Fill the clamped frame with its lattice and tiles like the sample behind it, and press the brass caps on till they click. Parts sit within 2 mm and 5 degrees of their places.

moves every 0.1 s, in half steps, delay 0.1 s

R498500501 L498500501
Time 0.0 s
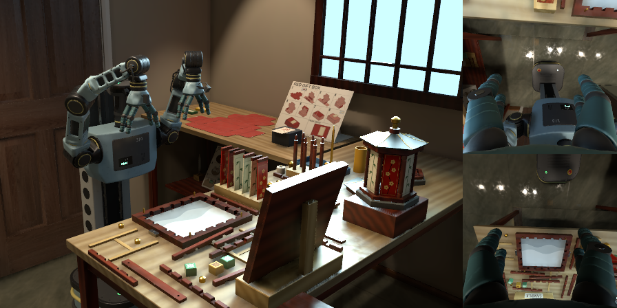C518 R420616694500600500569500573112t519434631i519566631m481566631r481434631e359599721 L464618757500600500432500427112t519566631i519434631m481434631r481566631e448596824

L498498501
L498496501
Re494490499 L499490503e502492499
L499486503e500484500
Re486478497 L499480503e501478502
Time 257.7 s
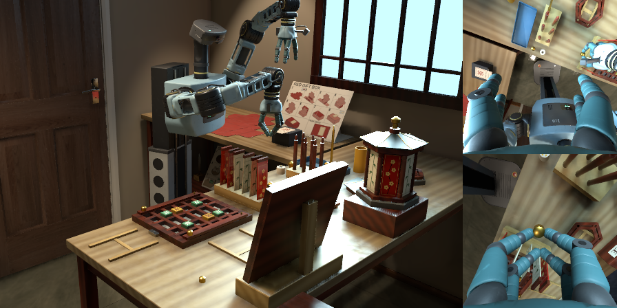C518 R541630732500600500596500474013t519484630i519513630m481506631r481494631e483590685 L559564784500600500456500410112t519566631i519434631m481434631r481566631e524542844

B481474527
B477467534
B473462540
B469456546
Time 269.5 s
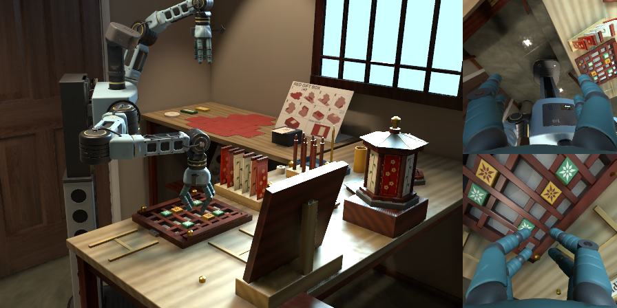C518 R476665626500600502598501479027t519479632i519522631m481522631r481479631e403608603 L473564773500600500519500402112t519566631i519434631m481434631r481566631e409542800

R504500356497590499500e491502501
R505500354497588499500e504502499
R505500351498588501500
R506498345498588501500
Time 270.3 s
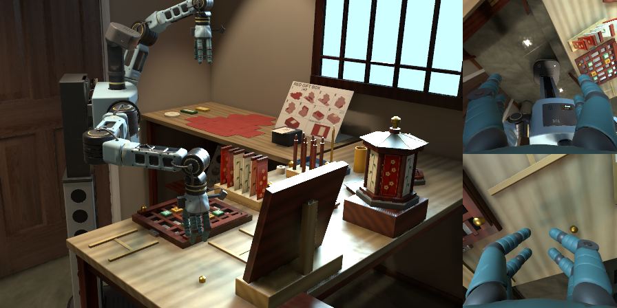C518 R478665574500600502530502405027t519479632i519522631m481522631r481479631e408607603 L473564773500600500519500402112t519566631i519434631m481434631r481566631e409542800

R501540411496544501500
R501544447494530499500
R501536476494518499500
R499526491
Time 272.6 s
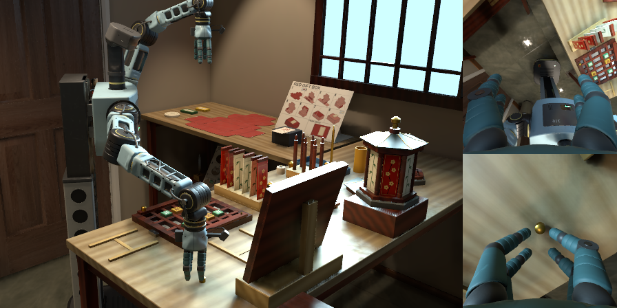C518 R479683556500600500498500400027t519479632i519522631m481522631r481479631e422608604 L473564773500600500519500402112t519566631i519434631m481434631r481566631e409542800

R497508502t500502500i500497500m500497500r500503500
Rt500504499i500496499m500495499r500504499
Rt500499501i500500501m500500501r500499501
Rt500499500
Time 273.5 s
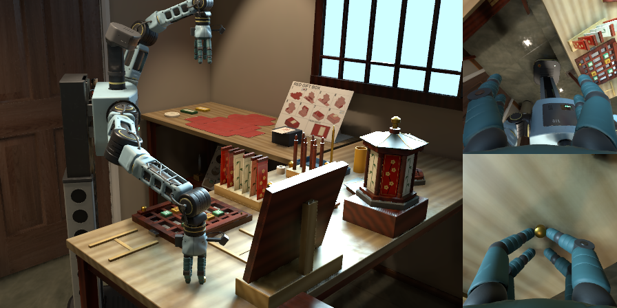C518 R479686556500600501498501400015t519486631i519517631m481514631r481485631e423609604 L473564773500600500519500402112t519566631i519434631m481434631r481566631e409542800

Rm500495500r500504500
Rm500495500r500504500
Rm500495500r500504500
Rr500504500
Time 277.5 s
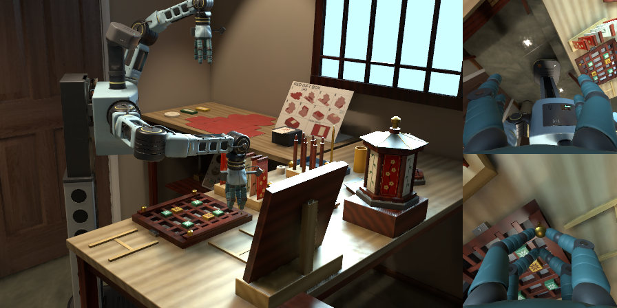C518 R507673649500600500524500403013t519487631i519516631m481505631r481494631e442607611 L473564773500600500519500402112t519566631i519434631m481434631r481566631e409542800

hold
R498500501
hold
hold
R498500501502500499500
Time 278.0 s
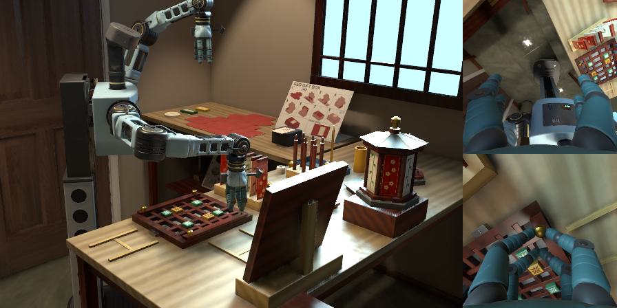C518 R507674650500600500524500403013t519487631i519516631m481505631r481494631e442607611 L473564773500600500519500402112t519566631i519434631m481434631r481566631e409542800

R498504501
R498508501
R498510501
R498510501
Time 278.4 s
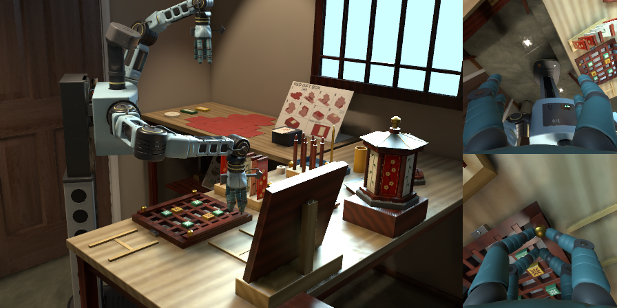C518 R507675650500600501524501403013t519487631i519516631m481505631r481494631e442607611 L473564773500600500519500402112t519566631i519434631m481434631r481566631e409542800

R498510501
R498510501
R498508501t500505498i500490496m500490495r500510495
R497506502t500502500i500497499m500496499r500503499
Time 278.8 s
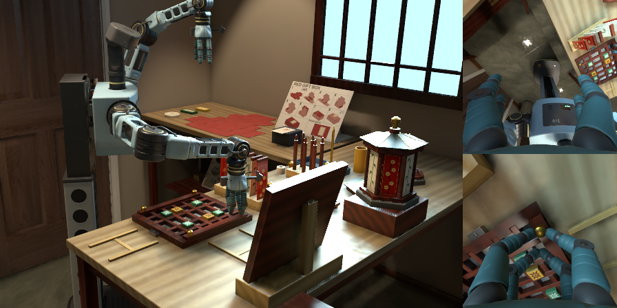C518 R507677650500600501524501403013t519487631i519516631m481505631r481494631e442608611 L473564773500600500519500402112t519566631i519434631m481434631r481566631e409542800

R497504502t500499500i500501500m500501500r500499500
Rt500497500i500503500m500503500r500497500
Rt500495500i500505500m500505500r500495500
Rt500490500i500510500m500515500r500487500
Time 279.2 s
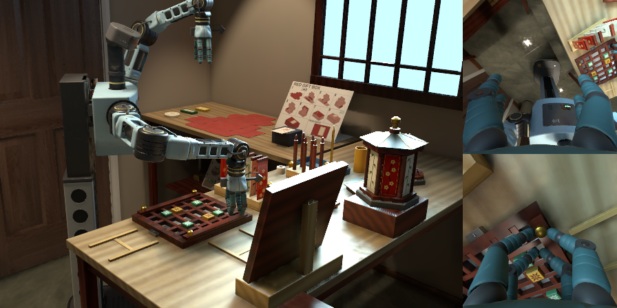C518 R507678650500600501524501403018t519485631i519518631m481507631r481491631e442608611 L473564773500600500519500402112t519566631i519434631m481434631r481566631e409542800

Rt500494500i500507500r500488500
Ri500501500m500513499
Ri500497500m500508499
Rm500503500
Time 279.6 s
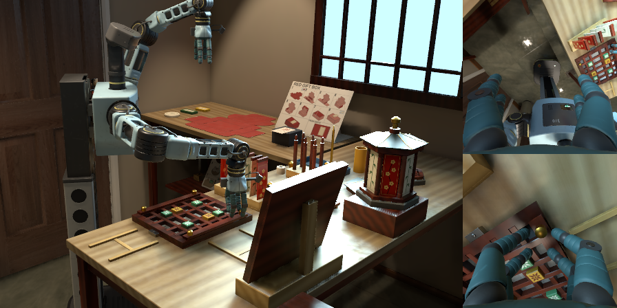C518 R507678650500600501524501403031t519478631i519525631m481521631r481479631e442608611 L473564773500600500519500402112t519566631i519434631m481434631r481566631e409542800

R498496501
R498490501m500499500
R500480500
R500476500
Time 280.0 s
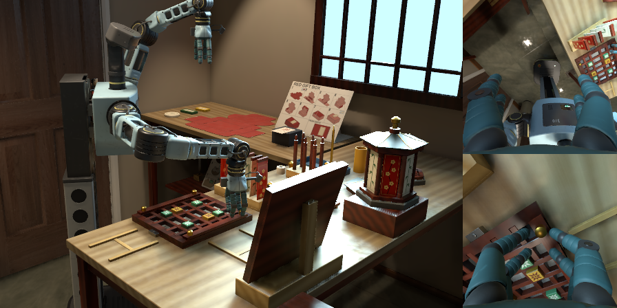C518 R507677650500600501524501403028t519478631i519522631m481523631r481478631e442608611 L473564773500600500519500402112t519566631i519434631m481434631r481566631e409542800

R500474500
hold
R498490501
hold
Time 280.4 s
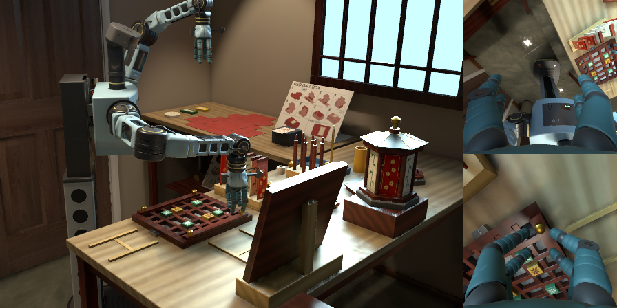C518 R508674649500600501524501403028t519478631i519522631m481523631r481478631e442607611 L473564773500600500519500402112t519566631i519434631m481434631r481566631e409542800

Rt500505500i500495500m500495500r500506500
hold
Rt500505500i500495500m500495500r500506500
Rt500505500i500495500m500495500r500506500
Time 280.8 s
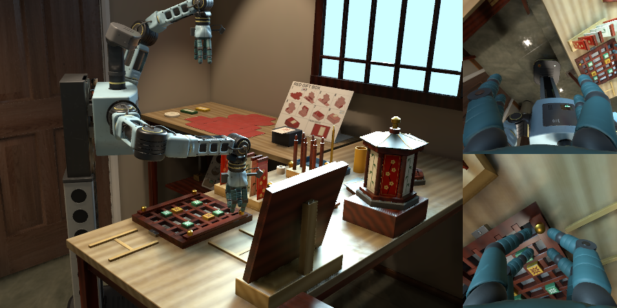C518 R508674649500600501524501403020t519482631i519518631m481519631r481483631e442607611 L473564773500600500519500402112t519566631i519434631m481434631r481566631e409542800

Rt500505500i500495500m500495500r500506500
Rt500505500i500495500m500495500r500506500
Rt500505500i500495500m500495500r500506500
Rt500505500i500495500m500495500r500506500
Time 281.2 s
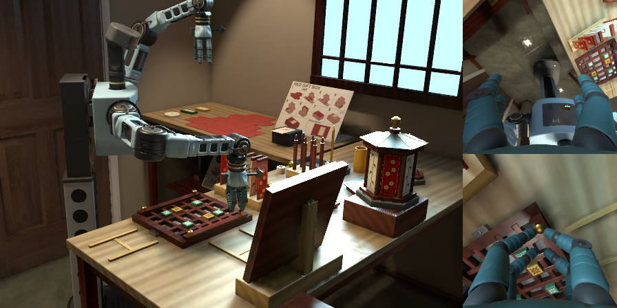C518 R508674649500600501524501403009t519488631i519513631m481513631r481490631e442607611 L473564773500600500519500402112t519566631i519434631m481434631r481566631e409542800

Rt500505500i500495500m500495500r500505500
Rt500505500i500495500m500495500r500504500
Rt500504500i500495500m500495500
Rt500501499i500498499m500498499r500503498
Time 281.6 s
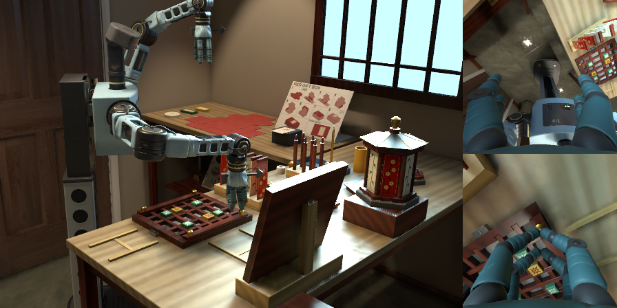C518 R508674649500600501524501403000t519494631i519508631m481508631r481494632e442607611 L473564773500600500519500402112t519566631i519434631m481434631r481566631e409542800

Rt500504498i500494497m500494497r500507497
hold
Rm500494498
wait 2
R498506501
R498514501
R498522501i500495498m500495498
R497524502t500506498i500491497m500491496r500511496
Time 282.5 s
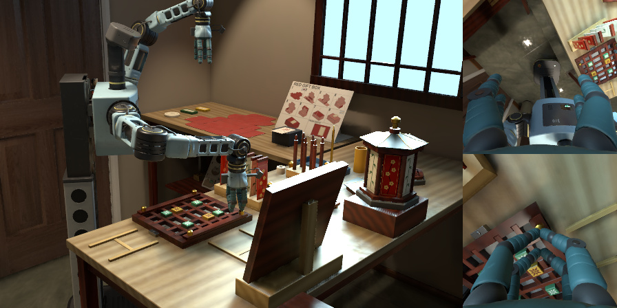C518 R508675649500600501524501403000t519494631i519507631m481508631r481495631e442607611 L473564773500600500519500402112t519566631i519434631m481434631r481566631e409542800

R497528499
R497532499
Rr500510495
hold
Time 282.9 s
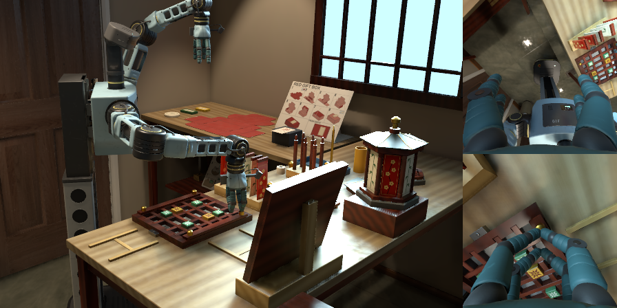C518 R508675649503600501524501403000t519495630i519507631m481508631r481496632e442608611 L472564774500600500519500402112t519566631i519434631m481434631r481566631e409542800

hold
R498524501
R498514501i500491497r500509495
R498496501t500498500i500498499m500498498r500501498
R497472502t500486501i500510501m500511500r500487500
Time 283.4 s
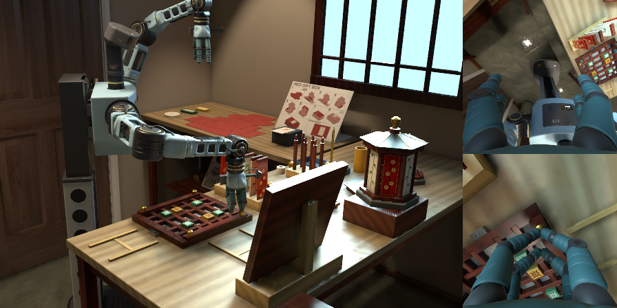C518 R508675649503600501524500403000t519495630i519508631m481508631r481496632e442608611 L472564774500600500519500402112t519566631i519434631m481434631r481566631e409542800

R488438515t500478501i500519501m500519500r500478500
R474408534t500481500i500519500m500518500r500479500
R456398557m500512500
R447404576
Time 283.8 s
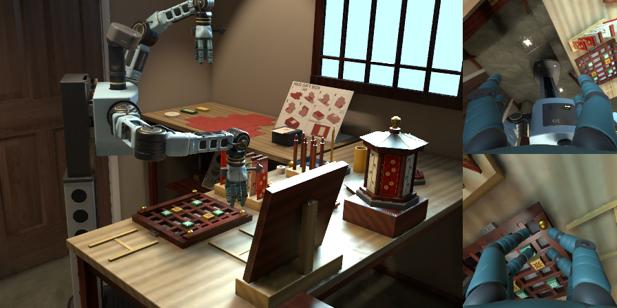C518 R507667652501600501524501403030t519476631i519522632m481522631r481479632e441607610 L473564773500600500519500402112t519566631i519434631m481434631r481566631e409542800

R444420579
R450434573i500501500
R459450558r500499500e518484512
R469462544e517486511
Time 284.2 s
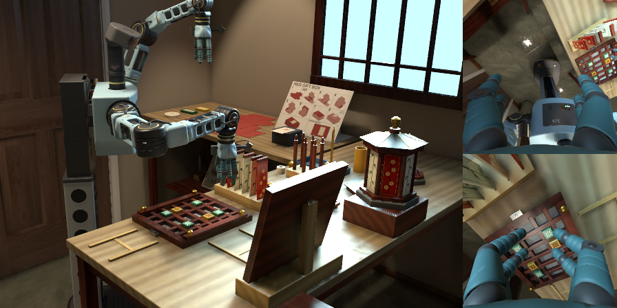C518 R498652664501600501524501403039t519472631i519528631m481528631r481473631e442604611 L473564773500600500519500402112t519566631i519434631m481434631r481566631e409542800

R480476528e513490508
R487488516e509494506
R494494509e504496502
hold
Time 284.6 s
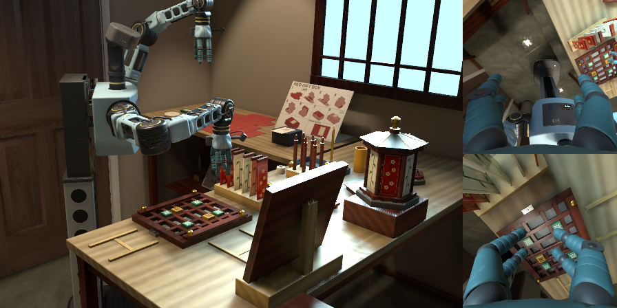C518 R494647670501600501524501403040t519472631i519528631m481528631r481472631e444602612 L473564773500600500519500402112t519566631i519434631m481434631r481566631e409542799

hold
hold
hold
hold
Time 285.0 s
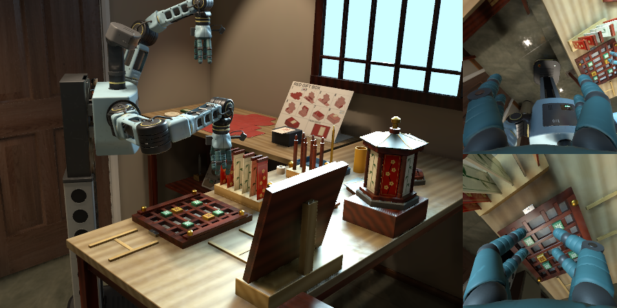C518 R494647670500600501524501403040t519472631i519528631m481528631r481472631e444602612 L473564773500600500519500402112t519566631i519434631m481434631r481566631e409542800

hold
hold
hold
hold
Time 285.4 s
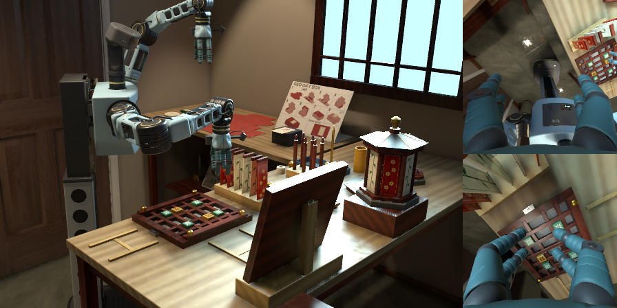C518 R494647670500600501524501403040t519472631i519528631m481528631r481472631e444602612 L473564773500600500519500402112t519566631i519434631m481434631r481566631e409542800

hold
hold
hold
hold
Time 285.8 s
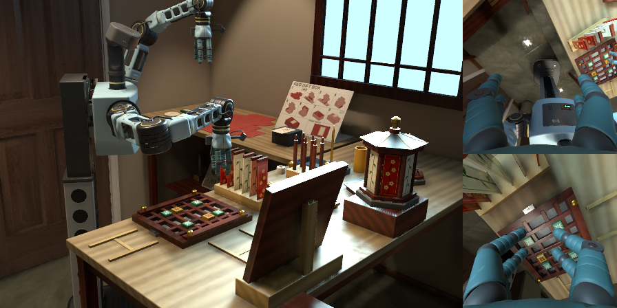C518 R494647670500600501524501403040t519472631i519528631m481528631r481472631e444602612 L473564773500600500519500402112t519566631i519434631m481434631r481566631e409542800

done
